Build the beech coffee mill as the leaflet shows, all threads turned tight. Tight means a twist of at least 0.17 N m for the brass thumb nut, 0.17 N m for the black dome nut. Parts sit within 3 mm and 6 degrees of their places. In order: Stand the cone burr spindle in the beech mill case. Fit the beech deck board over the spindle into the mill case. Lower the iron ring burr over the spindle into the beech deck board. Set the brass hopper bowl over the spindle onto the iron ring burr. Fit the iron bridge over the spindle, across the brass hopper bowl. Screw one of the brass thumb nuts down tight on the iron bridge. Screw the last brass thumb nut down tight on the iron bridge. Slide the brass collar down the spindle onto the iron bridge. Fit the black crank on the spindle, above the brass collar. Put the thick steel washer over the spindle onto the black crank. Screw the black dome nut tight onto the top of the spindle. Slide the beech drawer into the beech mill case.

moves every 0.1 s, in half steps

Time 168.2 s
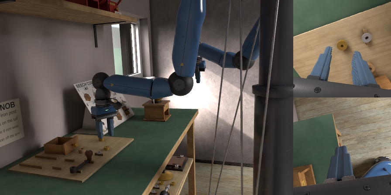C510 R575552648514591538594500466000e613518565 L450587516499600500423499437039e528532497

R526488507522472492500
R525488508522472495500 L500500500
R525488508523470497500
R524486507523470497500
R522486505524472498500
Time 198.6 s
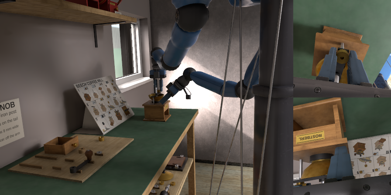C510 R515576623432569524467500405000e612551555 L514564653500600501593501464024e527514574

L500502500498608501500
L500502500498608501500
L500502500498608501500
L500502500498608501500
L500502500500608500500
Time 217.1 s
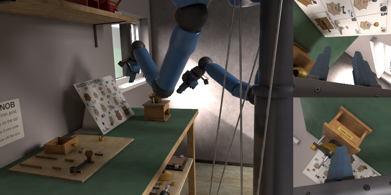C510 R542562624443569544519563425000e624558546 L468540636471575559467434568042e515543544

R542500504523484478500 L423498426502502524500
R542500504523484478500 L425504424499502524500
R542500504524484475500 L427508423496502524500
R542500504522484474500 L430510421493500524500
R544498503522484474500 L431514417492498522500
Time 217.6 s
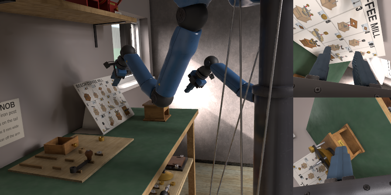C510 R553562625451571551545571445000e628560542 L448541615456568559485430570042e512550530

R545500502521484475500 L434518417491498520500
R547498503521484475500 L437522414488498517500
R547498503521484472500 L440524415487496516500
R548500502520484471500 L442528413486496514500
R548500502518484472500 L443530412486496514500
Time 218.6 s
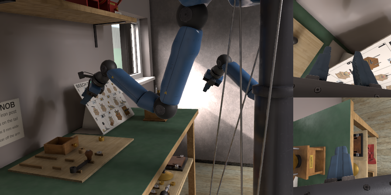C510 R580562625472571564589545489000e637562533 L415556566435566538498448586042e514557509

R553498498512486467500 L452522410484496508500
R554498497512486467500 L461518424485496507500
R556496496510486466500 L471512443489496506500
R556498493509486467500 L486504470
R555498494507488468500 L496500493
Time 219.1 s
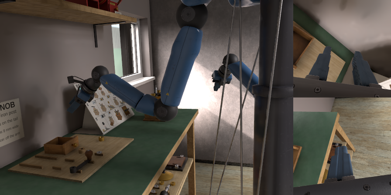C510 R595561624486571569599515506000e641562528 L406561548431566529498458591042e513558505

R546498496504492473500
R532498497502494480500
R516498497 L500500500
R504498499500498497500
hold
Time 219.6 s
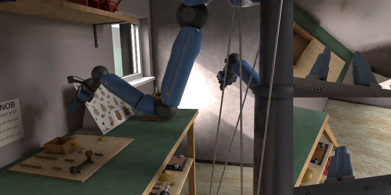C510 R603560623493571570599499511000e642562526 L406561548430566529498458591042e513558505

hold
B499499500
B499494500
B498485500
B497475501
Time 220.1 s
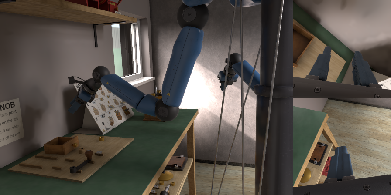C510 R605560623493571570599499511000e645562526 L408561548431566529498458591042e516558505

L507494502498500501500 B496465501
R508502501 B495457501
B494450501
B494446501
B494445501
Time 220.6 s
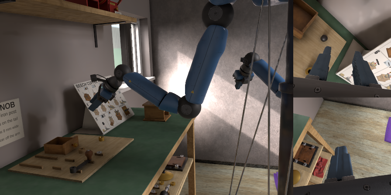C510 R629561628492571570599499512000e670562530 L433561552430566528497458591042e540558509

B494445501
B494447501
L500500500 B494451501
B494458501
B496465501
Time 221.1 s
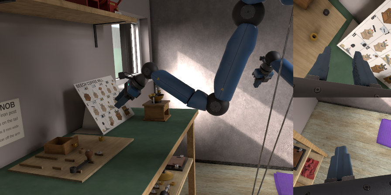C510 R657561633492571570599500512000e697562535 L461560556430566528497458591042e568558514

B497473501
B498483501
hold
hold
hold
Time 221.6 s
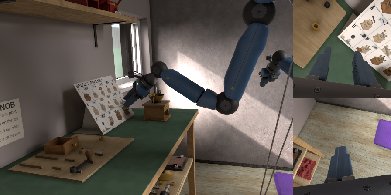C510 R665561634492571570599499513000e705562537 L469560557430566528497458591042e576558515

hold
hold
hold
hold
hold
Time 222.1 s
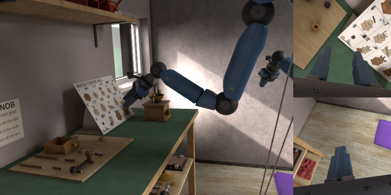C510 R665561634492571570599499512000e705562537 L469560557430566528497458591042e576558515

hold
hold
L482512494493498498500
L462526485485496497500
L441534479479494497500
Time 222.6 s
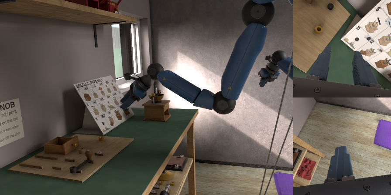C510 R664561634492571570599499513000e705562537 L464564556431568523495463593042e573557516

L429540473475494495500
L423540473473494496500
L425542471473492496500
L432546473473492496500
L444550479475494498500
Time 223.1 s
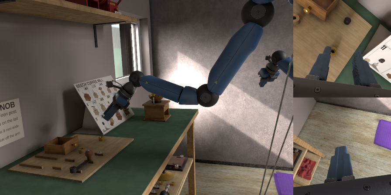C510 R664561634492571570599499513000e705562537 L444576548433574501488487598042e557549521

L467548485477494498500
L486542493483496498500
L497524497
hold
hold
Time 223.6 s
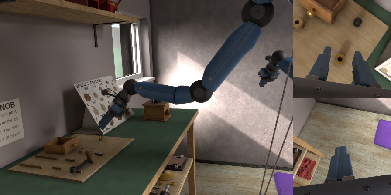C510 R664561634492571570599499513000e705562537 L439585546434574490485500599042e553545524

L500500500
L498504501
L490522500
L484540500498498501500
L487550497
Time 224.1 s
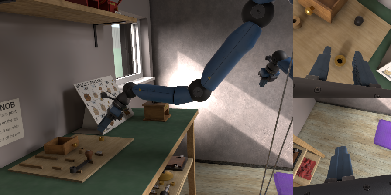C510 R664561634492571570599499513000e705562537 L437589546434574489484500599042e551544524

L493550501
L496540501
L500528500
L502514499
hold
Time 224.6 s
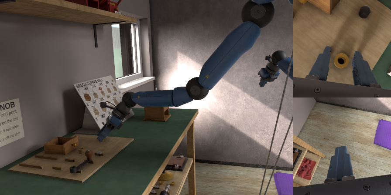C510 R664561634492571570599499513000e705562537 L436599546434574489484500599042e549542525

hold
L500500500500500500460
L500500500500500500460
L500498500500500500460
hold
L500500500500500500470
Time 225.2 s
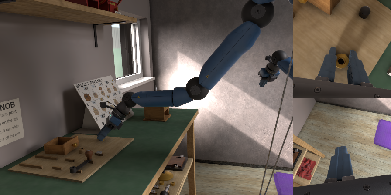C510 R664561634492571570599499513000e705562537 L436599546434574489484500599024e549542525

hold
hold
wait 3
L504472505500502500500
L510444512500504500500
L526432535500508500500
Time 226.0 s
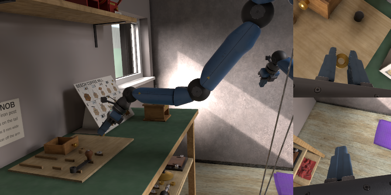C510 R664561634492571570599499513000e705562537 L438591548434574491486500599024e551544525

L544432560500512500500
L554440575500514500500
L556448581500514500500
L557454582500514500500
L557454582500514500500
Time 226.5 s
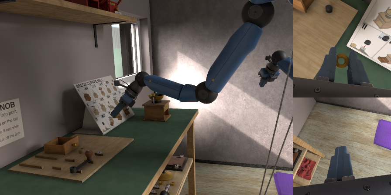C510 R664561634492571570599499512000e705562537 L453576569433574499499500600024e559548529

L560454583500514500500
L560454583500514500500
L559452581500514500500
L559452581500514500500
L559454581502514499500
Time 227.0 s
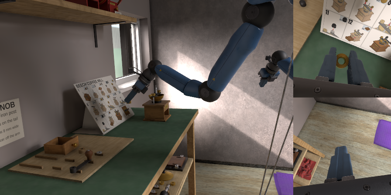C510 R664561634492571570599499512000e705562537 L470563592433574508513500599024e565548537

L559454581502514499500
L559454581500516500500
L560452583500516500500
L560454583500514500500
L558454580500512500500
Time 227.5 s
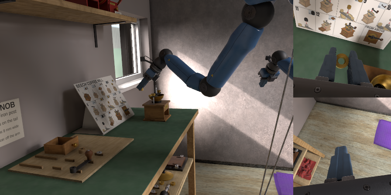C510 R664561634492571570599499512000e705562537 L486551615435574518526500596024e568544547

L548462564500512500500
L534472547500510500500
L517486524
hold
L500500500
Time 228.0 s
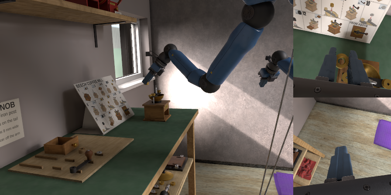C510 R664561634492571570599499513000e705562537 L493546623436574521532500595024e570541553

hold
L503500503
L518500522
L534500542
L546500553500502500500
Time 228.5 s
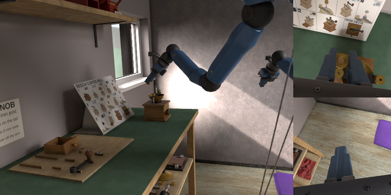C510 R664561634492571570599499512000e705562537 L498546630436574521532501595024e571540556

L547502557
L543502553
L534504542
L519518523
L508534506502502499500
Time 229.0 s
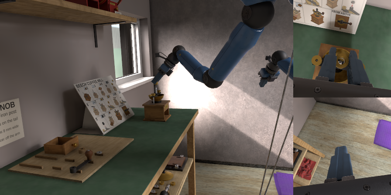C510 R664561634492571570599499513000e705562537 L507549641436574521532500595024e575537562

L502540499
L499540498
L500534500
L500528500
L500524500
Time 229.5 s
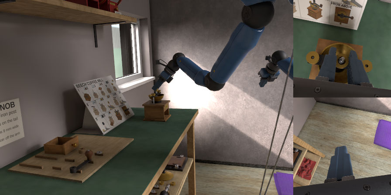C510 R664561634492571570599499513000e705562537 L507559640437574522533500594024e577540559

L500522497
L500514497
L500504500
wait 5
L501500502
hold
hold
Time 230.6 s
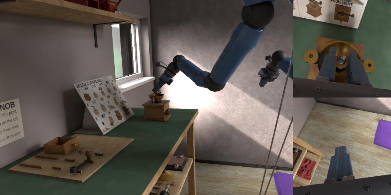C510 R664561634492571570599499513000e705562537 L507562640437574522533500594024e577540558

L500500500500500500512
hold
hold
hold
hold
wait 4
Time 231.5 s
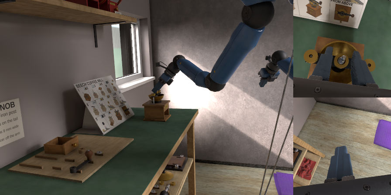C510 R664561634492571570599499513000e705562537 L507562641437574522533500594036e577540558

L510472497
L519446492
L520432481500498500500
L516432466500496500500
L493456438500492500500
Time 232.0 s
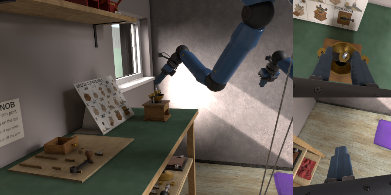C510 R664561634492571570599499513000e705562537 L511547635436574521531499595036e578540558

L469486412500490500504
L456506399499488498500
L453512399499488498500
L456516402498488501500
L454516403498488501500
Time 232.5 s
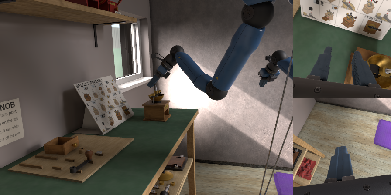C510 R664561634492571570599499513000e705562537 L499549608435574514521500598040e575548545

L454516403499488498500
L454518403500488500500
L454518403500488500500
L454518403500488500500
L455518405499488498500
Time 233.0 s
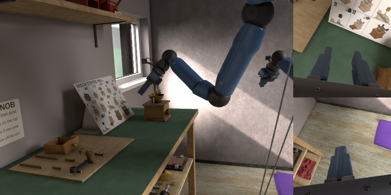C510 R664561634492571570599499513000e705562537 L486554581434575507510500600040e574553532

L455518405499488498500
L455516405500488500500
L454516403500488500500
L454518403500488500500
L454518403498488501500
